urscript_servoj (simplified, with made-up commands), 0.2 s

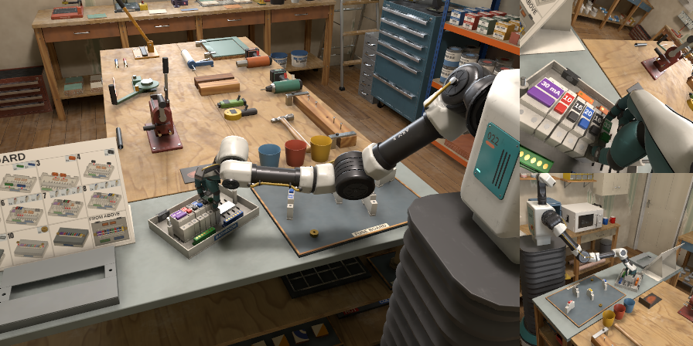R joints 30 22 64 -7 -69 47, 554 -491 68, 0 0 -100, 61 -79 0, 26, tips 15 18 124, 14 72 125, 7 45 63, -10 42 56, -22 41 51. Torso joints 454. Base. Camera 554 555 812, -12 -84 -53, -99 15 -1
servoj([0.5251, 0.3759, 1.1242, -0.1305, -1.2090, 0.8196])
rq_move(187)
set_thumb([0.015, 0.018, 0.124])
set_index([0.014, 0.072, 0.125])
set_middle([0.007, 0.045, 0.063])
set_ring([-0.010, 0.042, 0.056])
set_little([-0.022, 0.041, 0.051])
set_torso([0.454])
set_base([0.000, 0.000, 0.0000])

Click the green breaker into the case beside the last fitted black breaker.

servoj([0.5234, 0.3755, 1.1394, -0.1309, -1.2229, 0.8162])
rq_move(227)
set_thumb([0.016, 0.038, 0.120])
set_index([0.017, 0.054, 0.120])
set_little([-0.021, 0.040, 0.052])
set_base([0.000, 0.000, 0.0002])
